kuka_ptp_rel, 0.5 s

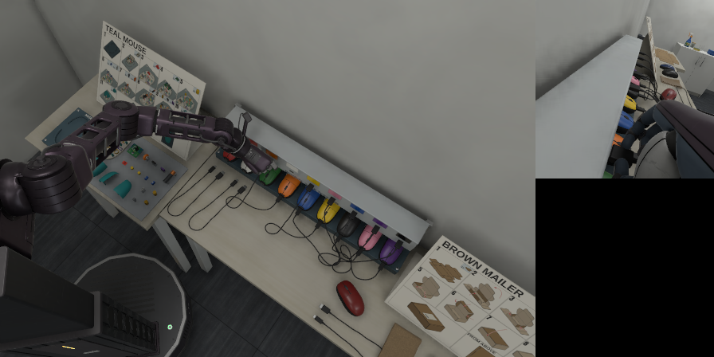R joints 57 12 107 81 -79 -34 61, 250 -632 136, 20 -35 -91, -81 -59 5, 4, tips 13 27 91, 15 50 92, 5 37 54, -8 34 50, -15 30 49. Torso joints 798. Base. Camera -347 -505 1293, 43 -9 -90, -17 -99 2

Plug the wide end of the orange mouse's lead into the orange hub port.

PTP_REL {A1 -0.05, A2 0.33, A3 -0.19, A4 -0.67, A5 -0.70, A6 -0.26, A7 0.77}
GRIP(0.0)
SET_thumb({thumb_x -0.6, thumb_y -2.3, thumb_z 2.4})
SET_index({index_x -0.9, index_y 1.5, index_z 2.8})
